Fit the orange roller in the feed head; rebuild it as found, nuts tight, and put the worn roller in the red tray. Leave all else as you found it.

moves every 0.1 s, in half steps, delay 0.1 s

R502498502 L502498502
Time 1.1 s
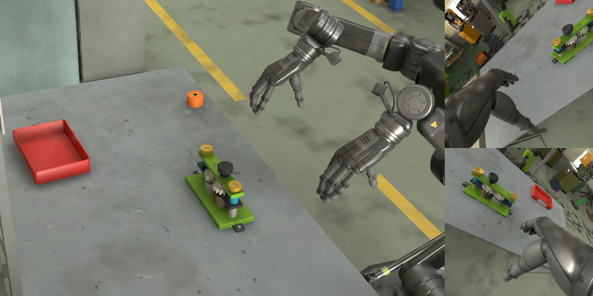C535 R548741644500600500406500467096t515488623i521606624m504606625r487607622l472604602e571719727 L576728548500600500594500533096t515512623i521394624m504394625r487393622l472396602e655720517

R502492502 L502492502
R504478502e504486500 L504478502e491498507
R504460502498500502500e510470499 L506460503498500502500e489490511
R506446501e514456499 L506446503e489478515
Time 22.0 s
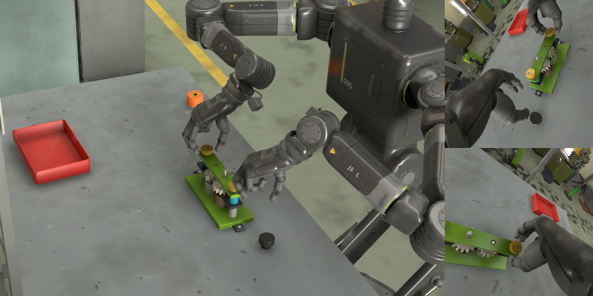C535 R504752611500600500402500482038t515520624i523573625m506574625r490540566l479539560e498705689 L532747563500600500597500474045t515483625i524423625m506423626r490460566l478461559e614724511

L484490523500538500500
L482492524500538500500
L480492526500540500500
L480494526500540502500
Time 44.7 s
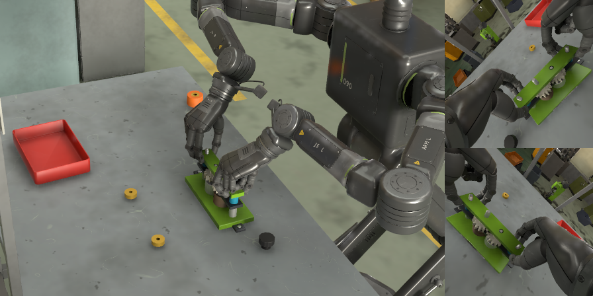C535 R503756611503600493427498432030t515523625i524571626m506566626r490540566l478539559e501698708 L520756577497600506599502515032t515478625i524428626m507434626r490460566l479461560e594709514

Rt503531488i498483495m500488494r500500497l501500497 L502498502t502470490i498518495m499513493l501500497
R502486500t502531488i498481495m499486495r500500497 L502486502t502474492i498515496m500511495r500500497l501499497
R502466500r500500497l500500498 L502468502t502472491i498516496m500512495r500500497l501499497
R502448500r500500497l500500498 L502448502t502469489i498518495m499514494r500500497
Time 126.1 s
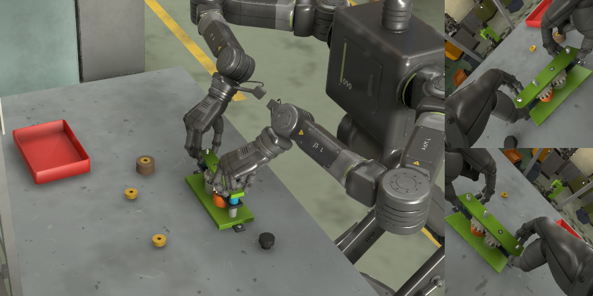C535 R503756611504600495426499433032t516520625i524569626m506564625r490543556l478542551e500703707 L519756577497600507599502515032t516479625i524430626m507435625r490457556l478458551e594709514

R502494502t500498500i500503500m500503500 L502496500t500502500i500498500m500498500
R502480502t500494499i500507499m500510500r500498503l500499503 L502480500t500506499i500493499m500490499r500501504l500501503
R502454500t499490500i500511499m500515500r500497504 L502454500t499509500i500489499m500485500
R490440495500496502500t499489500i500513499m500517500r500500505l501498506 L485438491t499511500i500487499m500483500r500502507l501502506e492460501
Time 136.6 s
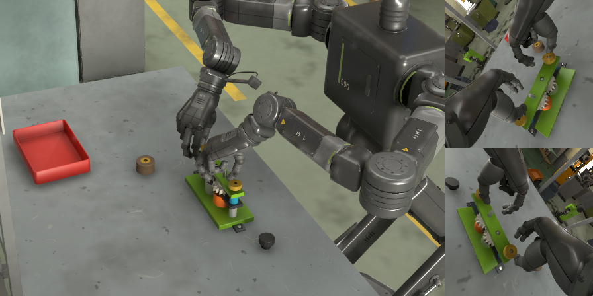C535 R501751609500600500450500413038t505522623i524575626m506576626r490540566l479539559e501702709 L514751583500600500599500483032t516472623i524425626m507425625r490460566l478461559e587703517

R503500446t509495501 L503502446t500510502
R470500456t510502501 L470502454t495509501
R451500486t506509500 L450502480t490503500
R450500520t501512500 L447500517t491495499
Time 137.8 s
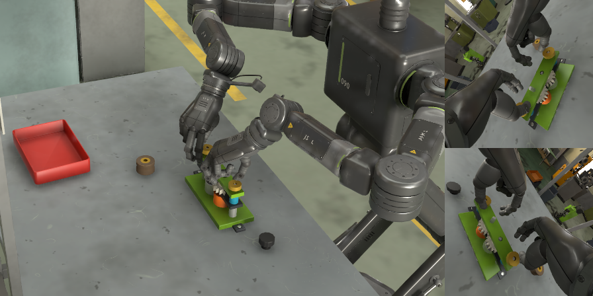C535 R501751604499600499451499413027t496533619i524575626m506576626r490540566l479539559e500703705 L516751579500600500599500483034t527474623i524425626m507425625r490460566l478461559e592703514

R475506488t519471505 L456500476t490511501
R469506519t526477503 L451498508t487499500
R484508544t528483501 L467498535t489487500e460494522
R511508553t525487500 L494496553t490477500
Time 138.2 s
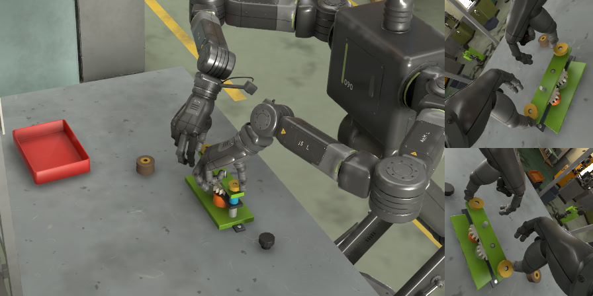C535 R496751602499600500452500412048t508512624i524575626m506576626r490540566l479539559e499703702 L511752576501600500599499484065t515505624i524425626m507425625r490460566l478461559e590703515

R536504551t521490499 L520494550t500472500
R552500540t518499500 L541494533t511471500
R544496526t498510501 L549492506t523471501
Rt488515501 L543492486t525472500
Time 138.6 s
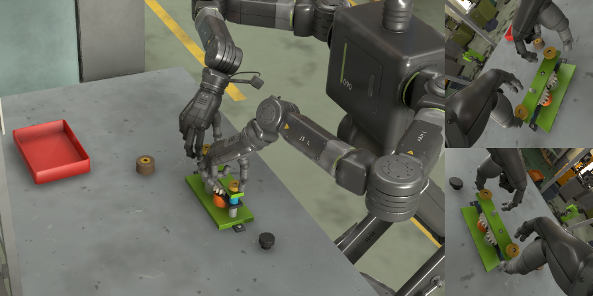C535 R502752610500600500451500413058t530502624i524575626m506576626r490540566l479539559e501703710 L516752580500600500599500483051t499491622i524425626m507425625r490460566l478461559e589703516

Rt487513500 L528496478t517478497
R498500500t492509500 L513498485t510487497
Lt505493498
Rt498502500 Lt501498500
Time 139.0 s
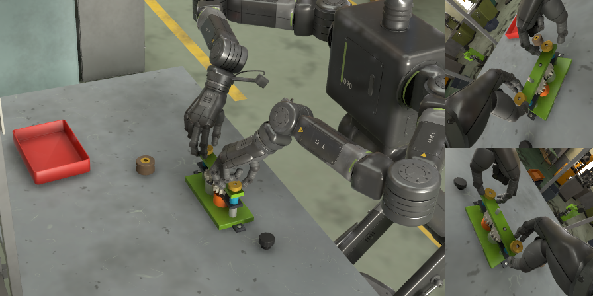C535 R504752612500600500451500413043t516517625i524575626m506576626r490540566l479539559e502703711 L521752577500600500599500483030t522470622i524425626m507425625r490460566l478461559e596703513

L498496502t499500500
R502498502 Lt497502501
R507498489 Lt496504501
R510498475 L500496500t495505501
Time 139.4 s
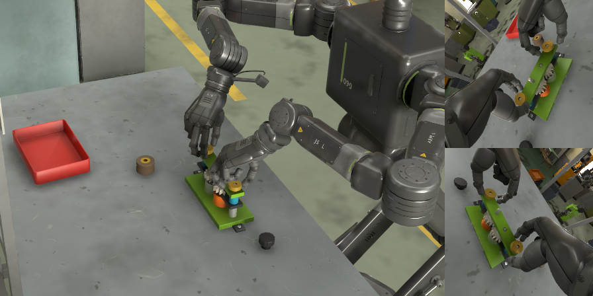C535 R504752611500600500451500413042t515519625i524575626m506576626r490540566l479539559e501703711 L520752577500600500599500484032t521472623i524425626m507425625r490460566l478461559e596703513

R504498457 L491496491t496506501
R493498446 L480496480t497507501
R474498454e492494456 L462498481
R456498474 L447498488t498503500
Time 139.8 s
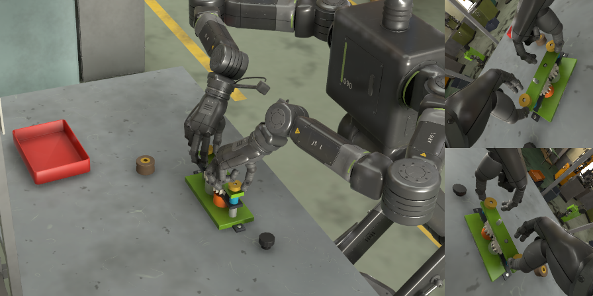C535 R504752602500600500451500413046t516514625i524575626m506576626r490540566l479539559e500704703 L517751575500600500599500484041t516481624i524425626m507425625r490460566l478461559e596703513

R451498508t497506499 L447498513
R459498538 L459498538t501496500e450494526
R487500555t493500499 L490498553
R519500555t493495500 L521496554t505497500
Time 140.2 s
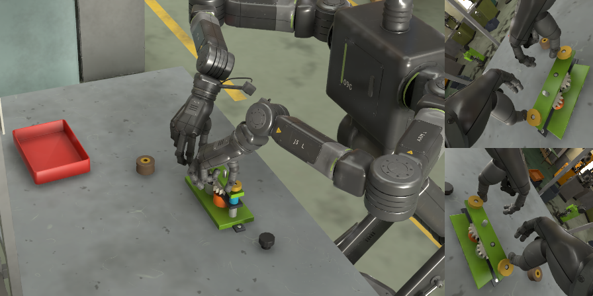C535 R496752603500600500451500413035t517526623i524575626m506576626r490540566l479539559e500703703 L508752577500600500599500484043t510482624i524425626m507425625r490460566l478461559e588703516

R547498530t496491501 L547498532t507500500
R560498501t499490501 L558500501t506504501
R545498466t504492501 L543500466t503505501
R517498444t506497501e489496443 L518500446t499505501
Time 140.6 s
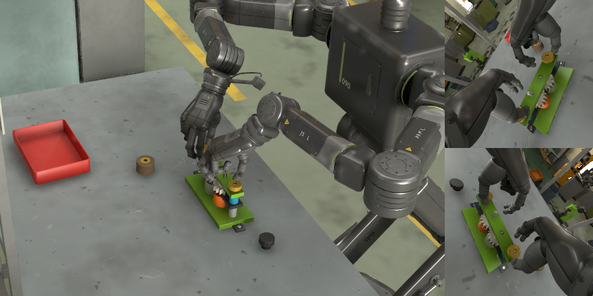C535 R503752608500600499451499413044t509516624i524575626m506576626r490540566l479539559e501704708 L516751582500600499599500484040t518479624i524425626m507425625r490460566l478461559e589702516

R480500452t505501501 L482500451t497503500
R452500474t503505500 L455500468t494501500
R445500511t500506500 L446498505t494496499
R455498540t496505500 L455496538t496493499
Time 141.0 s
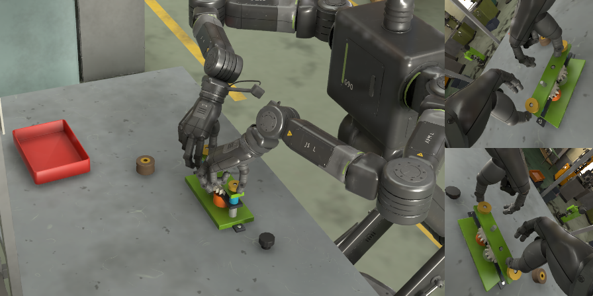C535 R500752599500600500451500413045t520516625i524575626m506576626r490540566l479539559e499703700 L512752573500600500599500484048t515488625i524425626m507425625r490460566l478461559e593703514

R487500559t494501500 L487498557t499494500e462494521
R523500558t494496500 L521496558t503495500
R551500532t496493500 L549496534t507498501
R562500499t500491501 L560498503t506502501
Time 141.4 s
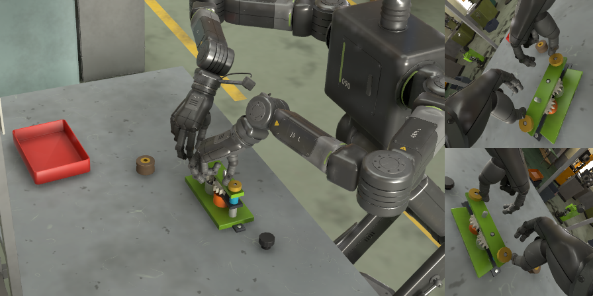C535 R497752609500600500451500413037t512523624i524575626m506576626r490540566l479539559e501703708 L510751583500600500599500483037t512477624i524425626m507425625r490460566l478461559e586702518

R545498464t503495501 L545500466t504506501
R515498444t504498501 L517500444t501508501
R480500452t504502500e492494456 L481500445t497508500
R454500474t502505500 L453500464t493504500
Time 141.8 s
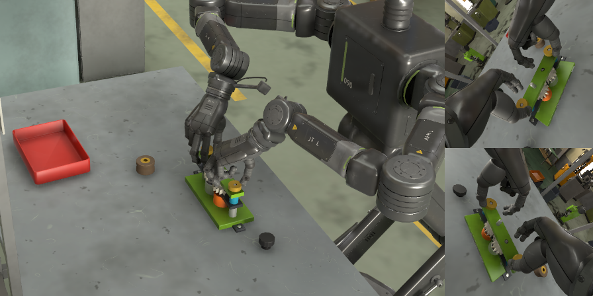C535 R504752602500600500451500413048t515512625i524575626m506576626r490540566l479539559e500704702 L517751577500600500599500484044t522484625i524425626m507425625r490460566l478461559e593703514

R447498509t499505499 L444498503t493498499
R455498542t496504499 L455498540t497495500
R489498559t495501499 L489498557t500495500e462494521
R523500560t495497500 L523496558t503496500
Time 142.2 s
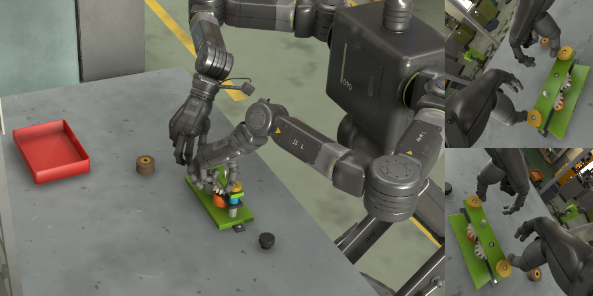C535 R496752602500600500451500413039t518522624i524575626m506576626r490540566l479539559e500703703 L508752576500600500599500484045t511485624i524425626m507425625r490460566l478461559e588703516

R553498530t497495501 L549496534t509498501
R562498497t500492501 L560500501t507504501
R543498462t502496501 L543500464t503505501
R513498445t503499501 L515500444t500504500
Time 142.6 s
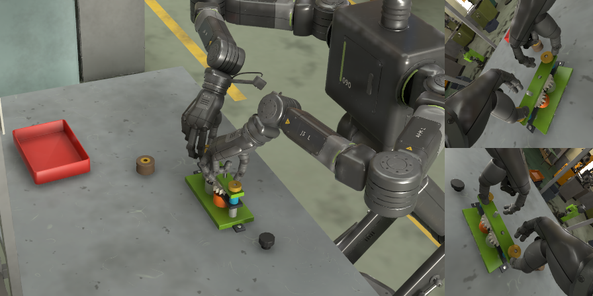C535 R502752609500600499451499413043t511517624i524575626m506576626r490540566l479539559e501703708 L515751583500600500599500483039t517478624i524425626m507425625r490460566l478461559e589702516

R478500452t503502500 L480500450t499503500
R452500474t502505500 L453498470t496500500
R447500511t500504499e501492516 L446496507t497497500
R457498542t497503500 L455496540t499495500e452494524
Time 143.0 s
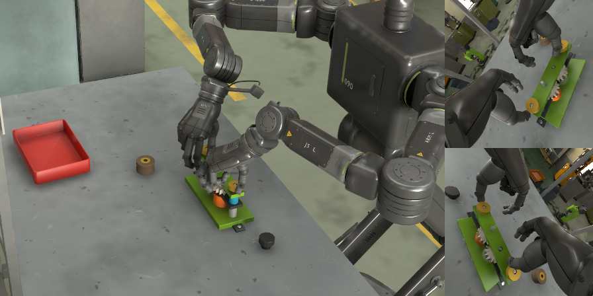C535 R499752599500600500451500413043t519518625i524575626m506576626r490540566l479539559e499704700 L512752573500600500599500484046t515486625i524425626m507425625r490460566l478461559e593703514

R491498559t496500500 L489496557t501495500
R523498560t495496500 L523496556t503497500
R548500544t497493501 L549498530t503499500
R554500525t500492501 L560498499t503502500
